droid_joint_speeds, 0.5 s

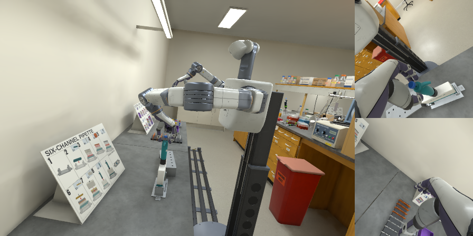R joints 81 103 -50 129 -86 81 -151, 376 -410 462, 0 0 -100, 100 0 0, 96, tips 15 -12 123, 21 106 124, 4 106 125, -13 107 122, -28 104 102. L joints 92 39 -100 94 121 -101 -123, 444 184 262, 2 0 -100, 100 3 2, 34, tips 15 -22 125, 23 -71 126, 6 -70 125, -10 -42 57, -22 -41 52. Torso joints 803. Base. Camera 434 1026 565, -4 -98 -22, -99 2 12

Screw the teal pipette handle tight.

[0.01, 0.01, -0.03, 0.00, 0.00, -0.01, -0.01, 0.00, 0.000, 0.000, 0.000, 0.000, 0.000, 0.000, 0.000, 0.000, 0.000, 0.000, 0.000, 0.000, 0.000, 0.000, 0.000, 0.05, 0.56, -0.02, 0.39, 0.07, 1.02, 1.53, 0.66, 0.000, -0.003, 0.000, 0.001, 0.002, 0.000, 0.000, 0.000, 0.000, 0.000, 0.002, 0.010, 0.000, 0.003, 0.008, 0.003, 0.000, 0.000, 0.000]
